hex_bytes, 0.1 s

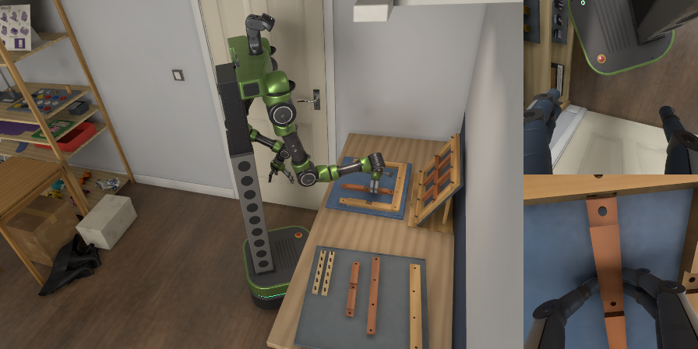R 422 1389 1609, -4 100 -1, -37 -2 -93, 25, tips 0 -21 145, 12 20 146, -12 21 146. L -80 1521 1929, 7 100 -2, -97 7 24, 126, tips 0 75 145, 12 -74 147, -12 -74 147. Base. Camera 2205, -8 60 80, 99 13 0

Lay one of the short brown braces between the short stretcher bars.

862800801800800800EC5800800800800800800800800800800800800800800800000800800800800800800800800800800800800
